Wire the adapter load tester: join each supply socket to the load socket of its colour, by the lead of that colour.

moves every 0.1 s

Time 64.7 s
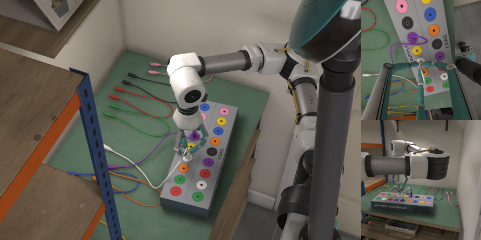C552 R498844490500600500544500410010t500487699i509505698m490506698e577787526

Rt500503499i496498499m504498499
Rt500499502i502501502m498501502
Rt500502501i499499501m502499501
Rt500503501i498499501m502499501
Rt500505500i496498500m504498500
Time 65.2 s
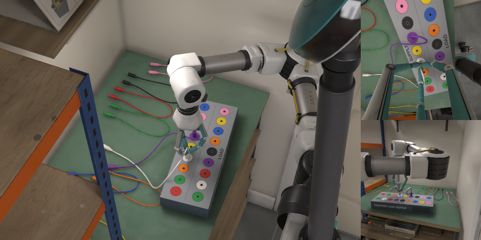C552 R498845490500600500544500410005t500491700i507504699m492505700e577787526

Rt500505500i496498500m501500500
Rt500505500i501500500m499500500
Rt500504498i496498498m505497498
Rt500508497i490494496m511493496
Rt500510496i486492495m514492495
Rm514492495
R500501500
R499503500t500511496i487493494m514492494
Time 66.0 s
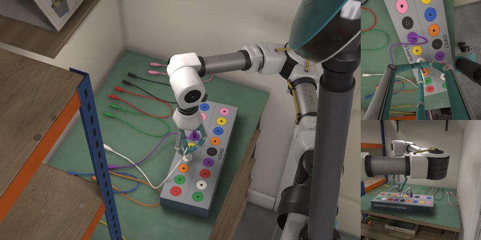C552 R498845490500600500544500410001t500494700i506503699m493504700e577787526

R499507501
R499511500i485492494m515491494
R499515500t500511496
R499518500t500511496
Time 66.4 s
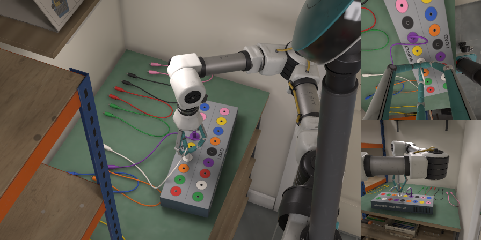C552 R498846490499600500544500410001t500495699i506502699m493505699e577787526

R499519500
hold
hold
R499506500t500510497i485493495
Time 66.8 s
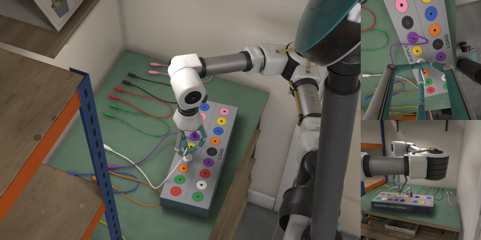C552 R498846490499600500544500410001t500495698i506502699m493505698e577787526

R500496500t500504498i491496497m509494497
R500485500t500494500i502502499m498500500e501493500
R499474499t500487501i510507500m491504501
R496457498t500486502i511507501m490505501
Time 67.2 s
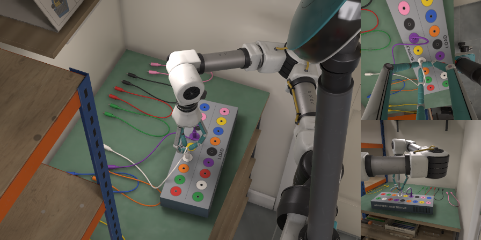C552 R497841490500600500544500410017t500485699i512507699m488507699e576786526

R489447497501499501500t500493501i508505501
R469450495501494502500m497501500
R449460494503488504500
R433479492504481505500i499500500
